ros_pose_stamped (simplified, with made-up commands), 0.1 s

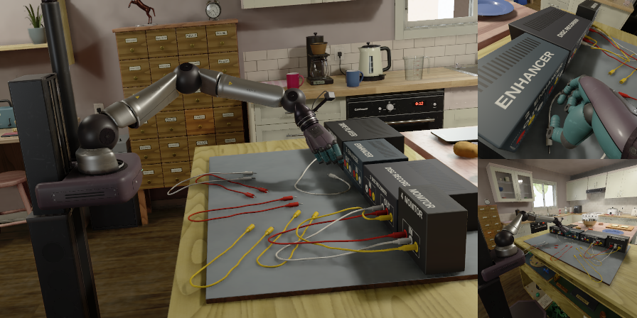R 756 4 69, 41 8 -91, 13 -99 -3, 11, tips 17 29 106, 18 66 108, 6 43 74, -10 40 66, -22 39 60. Base. Camera 419 -1499 547, 3 96 -28, 100 -5 -8
pose: {position: {x: 0.7560, y: 0.0036, z: 0.0694}, orientation: {x: -0.975, y: -0.059, z: -0.212, w: 0.026}}
gripper: {position: 0.0109}
thumb: {thumb_x: 0.0172, thumb_y: 0.0286, thumb_z: 0.1065}
index: {index_x: 0.0178, index_y: 0.0656, index_z: 0.1081}
middle: {middle_x: 0.0057, middle_y: 0.0435, middle_z: 0.0744}
ring: {ring_x: -0.0104, ring_y: 0.0401, ring_z: 0.0660}
little: {little_x: -0.0216, little_y: 0.0394, little_z: 0.0595}
base: {forward: 0.0000, left: 0.0000, turn_left: 0.000}

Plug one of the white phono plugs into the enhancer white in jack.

pose: {position: {x: 0.7570, y: -0.0087, z: 0.0696}, orientation: {x: -0.974, y: -0.066, z: -0.216, w: 0.014}}
gripper: {position: 0.0108}
thumb: {thumb_x: 0.0174, thumb_y: 0.0284, thumb_z: 0.1067}
index: {index_x: 0.0178, index_y: 0.0656, index_z: 0.1080}
middle: {middle_x: 0.0062, middle_y: 0.0435, middle_z: 0.0741}
ring: {ring_x: -0.0100, ring_y: 0.0402, ring_z: 0.0657}
little: {little_x: -0.0213, little_y: 0.0394, little_z: 0.0595}
